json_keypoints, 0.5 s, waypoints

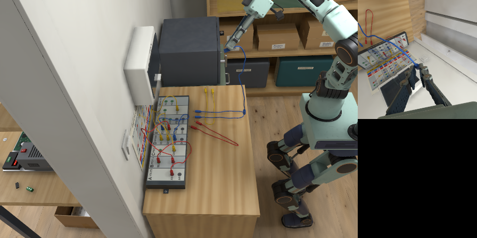R 445 27 1346, 59 48 -65, -14 85 50, 13. Base. Camera 506 942 2005, 12 -65 -75, -99 -7 -10
{"arm": {"points": [373.4, -30.2, 1423.4, 446.9, 13.3, 1337.5, 442.5, 41.0, 1353.9]}, "base": [0.0, 0.0, 0.000]}

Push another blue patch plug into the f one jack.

{"arm": {"points": [368.1, -25.6, 1449.8, 438.0, 25.1, 1365.8, 437.5, 41.3, 1377.6]}, "base": [0.0, 0.1, 0.000]}
